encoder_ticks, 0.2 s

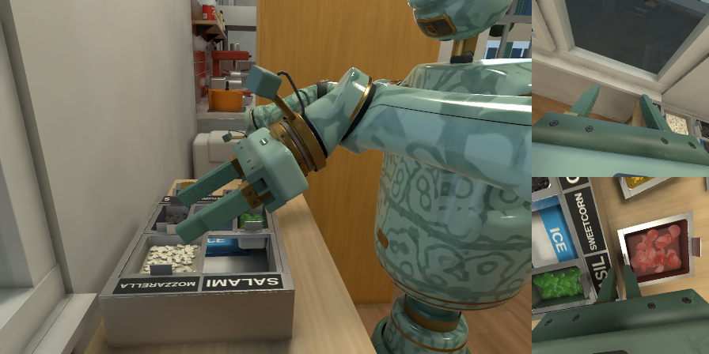R joints 94 66 -102 108 101 -82 65, 476 -345 162, 19 1 -98, 6 -100 1, 15. L joints 120 72 -106 135 68 -90 109, 509 320 383, 85 16 -50, 20 -98 1, 72. Torso joints 362. Base. Camera 437 643 541, -3 -94 -34, -100 2 2
3119,2796,889,3273,3199,1114,2782,15,3409,2862,844,3588,2820,1021,3292,72,362,0,0,2048

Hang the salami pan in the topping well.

3106,2811,888,3265,3194,1125,2758,15,3409,2862,844,3587,2820,1021,3292,72,362,0,0,2048
